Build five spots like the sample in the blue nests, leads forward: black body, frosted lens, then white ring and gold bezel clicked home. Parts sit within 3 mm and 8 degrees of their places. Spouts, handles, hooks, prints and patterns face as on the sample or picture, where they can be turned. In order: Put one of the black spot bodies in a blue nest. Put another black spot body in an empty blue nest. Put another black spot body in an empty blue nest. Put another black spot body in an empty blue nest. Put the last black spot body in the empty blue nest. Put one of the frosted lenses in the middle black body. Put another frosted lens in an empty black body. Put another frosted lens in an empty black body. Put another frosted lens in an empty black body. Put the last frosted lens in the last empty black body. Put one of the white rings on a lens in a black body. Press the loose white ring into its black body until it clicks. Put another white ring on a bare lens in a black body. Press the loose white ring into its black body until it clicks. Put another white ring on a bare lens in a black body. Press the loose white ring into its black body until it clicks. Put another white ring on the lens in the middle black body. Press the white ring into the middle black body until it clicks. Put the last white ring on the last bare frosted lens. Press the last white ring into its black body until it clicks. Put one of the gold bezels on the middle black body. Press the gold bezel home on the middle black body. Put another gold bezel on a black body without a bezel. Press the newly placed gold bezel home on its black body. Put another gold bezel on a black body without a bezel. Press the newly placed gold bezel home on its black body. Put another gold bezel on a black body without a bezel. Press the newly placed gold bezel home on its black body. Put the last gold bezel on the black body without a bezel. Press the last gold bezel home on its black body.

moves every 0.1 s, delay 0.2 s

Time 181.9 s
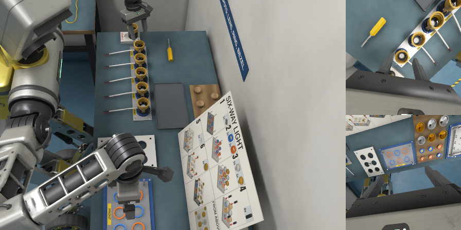C556 R492697321500600500512500401110e431659287 L485741513517596478420500440070e405687540

L491480500
L494490500
hold
hold
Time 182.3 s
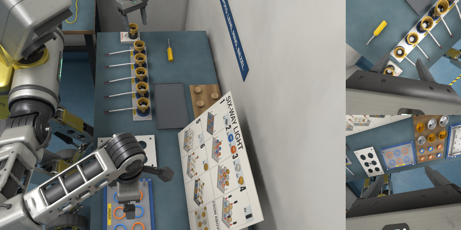C556 R492697321500600500512500401110e431659287 L482731513517596478420500440070e403686540

hold
hold
hold
hold
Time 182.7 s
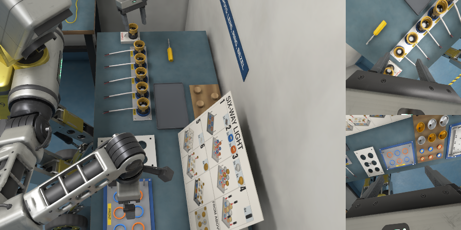C556 R492697321500600500512500401110e431659287 L482731513517596478420500440070e403686540

hold
hold
hold
hold
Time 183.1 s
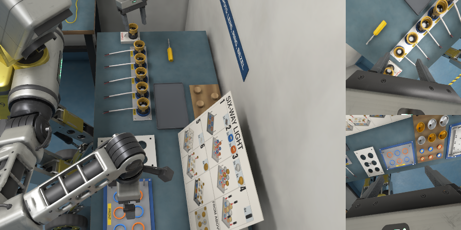C556 R492697321500600500512500401110e431659287 L482731513517596478420500440070e403686540

done
